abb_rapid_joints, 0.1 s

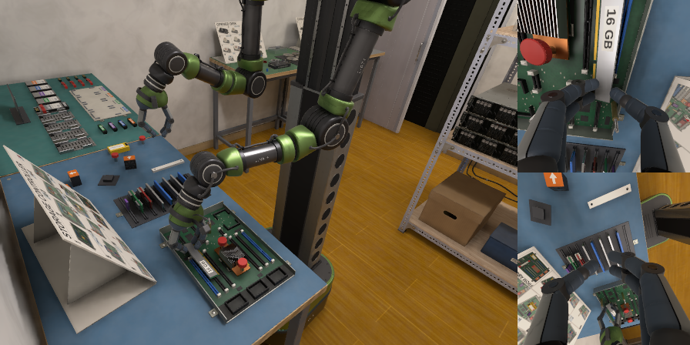R joints 0 -9 127 -12 -83 -162, 439 -242 212, -5 2 -100, -94 34 5, 13, tips 0 -16 145, 12 15 147, -12 15 147. L joints -18 8 79 -13 -50 -159, 556 85 40, -3 0 -100, 100 -4 -3, 17, tips 0 17 144, 12 -15 146, -12 -19 147. Torso joints 786. Base. Camera 877 606 702, -61 -55 -57, -71 70 7
T_ROB_R: MoveAbsJ [0.1,-8.6,126.7,-12.0,-82.8,-162.5], vmax, fine, tool0;
T_ROB_R: g_MoveTo 13.2;
T_ROB_R: Set_thumb [0.0,-15.8,145.3];
T_ROB_R: Set_index [11.5,14.5,147.0];
T_ROB_R: Set_middle [-11.5,14.6,146.7];
T_ROB_L: MoveAbsJ [-17.9,8.3,78.6,-12.6,-50.1,-159.5], vmax, fine, tool0;
T_ROB_L: g_MoveTo 17.3;
T_ROB_L: Set_thumb [0.0,17.3,144.2];
T_ROB_L: Set_index [11.5,-14.8,145.6];
T_ROB_L: Set_middle [-11.5,-19.4,147.0];
Set_torso [785.9];
Set_base [0.0,0.0,0.0];

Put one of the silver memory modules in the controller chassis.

T_ROB_R: g_MoveTo 12.9;
T_ROB_R: Set_thumb [0.0,-15.2,145.3];
T_ROB_R: Set_index [11.5,14.3,147.1];
T_ROB_R: Set_middle [-11.5,14.4,146.8];
T_ROB_L: MoveAbsJ [-18.4,8.5,78.1,-12.8,-49.9,-158.9], vmax, fine, tool0;
T_ROB_L: g_MoveTo 2.9;
T_ROB_L: Set_thumb [0.0,16.3,144.2];
T_ROB_L: Set_index [11.5,-14.8,146.6];
T_ROB_L: Set_middle [-11.5,-20.3,147.0];
Set_base [0.1,0.0,0.0];
